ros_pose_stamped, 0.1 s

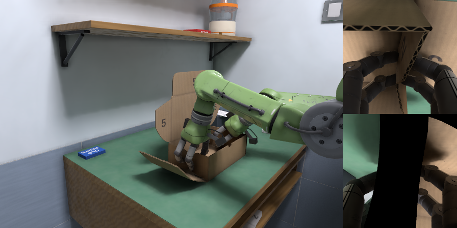R 583 -110 36, 72 -10 -68, -2 99 -16, 11, tips 18 -5 144, 18 22 144, -18 13 144, -18 -9 145. L 544 126 29, 25 0 -97, 0 100 0, 0, tips 18 5 145, 18 -8 139, -18 -6 138, -18 8 138. Base. Camera 135 671 366, 64 -72 -26, -75 -67 1
right_pose: {position: {x: 0.5830, y: -0.1101, z: 0.0360}, orientation: {x: -0.039, y: 0.917, z: -0.070, w: 0.391}}
right_gripper: {position: 0.0111}
right_thumb: {thumb_x: 0.0181, thumb_y: -0.0053, thumb_z: 0.1440}
right_index: {index_x: 0.0184, index_y: 0.0218, index_z: 0.1445}
right_middle: {middle_x: -0.0184, middle_y: 0.0131, middle_z: 0.1444}
right_ring: {ring_x: -0.0184, ring_y: -0.0087, ring_z: 0.1453}
left_pose: {position: {x: 0.5445, y: 0.1256, z: 0.0287}, orientation: {x: 0.002, y: 0.992, z: 0.000, w: 0.124}}
left_gripper: {position: 0.0000}
left_thumb: {thumb_x: 0.0181, thumb_y: 0.0054, thumb_z: 0.1453}
left_index: {index_x: 0.0184, index_y: -0.0081, index_z: 0.1393}
left_middle: {middle_x: -0.0184, middle_y: -0.0063, middle_z: 0.1383}
left_ring: {ring_x: -0.0184, ring_y: 0.0079, ring_z: 0.1384}
base: {forward: 0.0000, left: 0.0000, turn_left: 0.000}

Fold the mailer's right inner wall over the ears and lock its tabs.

right_pose: {position: {x: 0.5797, y: -0.1142, z: 0.0197}, orientation: {x: -0.037, y: 0.910, z: -0.076, w: 0.407}}
right_gripper: {position: 0.0092}
right_thumb: {thumb_x: 0.0182, thumb_y: -0.0026, thumb_z: 0.1432}
right_index: {index_x: 0.0184, index_y: 0.0203, index_z: 0.1444}
right_middle: {middle_x: -0.0184, middle_y: 0.0077, middle_z: 0.1428}
right_ring: {ring_x: -0.0184, ring_y: 0.0009, ring_z: 0.1417}
left_pose: {position: {x: 0.5438, y: 0.1249, z: 0.0234}, orientation: {x: 0.003, y: 0.993, z: -0.001, w: 0.120}}
left_thumb: {thumb_x: 0.0183, thumb_y: -0.0076, thumb_z: 0.1385}
left_index: {index_x: 0.0184, index_y: 0.0008, index_z: 0.1362}
left_middle: {middle_x: -0.0184, middle_y: 0.0038, middle_z: 0.1332}
left_ring: {ring_x: -0.0184, ring_y: -0.0030, ring_z: 0.1334}
base: {forward: -0.0002, left: 0.0001, turn_left: 0.000}
